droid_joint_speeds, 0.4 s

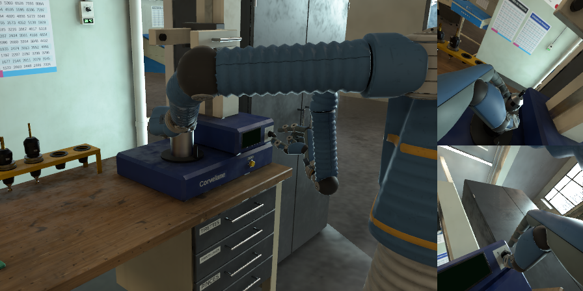R joints 83 -23 -4 91 57 115 67, 697 -225 150, 100 0 0, 0 -80 60, 14, tips 26 48 198, 28 104 200, 11 70 119, -18 65 107. L joints 89 40 65 83 -11 13 2, 911 135 230, 30 -84 -46, -94 -35 2, 37, tips 25 -31 198, 27 -116 200, 11 -72 101, -19 -69 90. Torso joints 340. Camera -203 1181 636, 63 -71 -31, -75 -66 1

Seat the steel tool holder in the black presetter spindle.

[0.01, 0.05, 0.04, -0.07, -0.07, 0.00, -0.08, 0.97, 0.000, 0.011, 0.000, 0.003, -0.011, 0.000, 0.000, 0.000, 0.000, 0.000, 0.000, 0.000, 0.06, 0.14, -0.03, 0.11, 0.00, -0.04, -0.01, 0.58, 0.001, 0.055, -0.002, 0.000, -0.059, -0.002, 0.000, 0.009, 0.031, 0.000, 0.010, 0.026, -0.001]
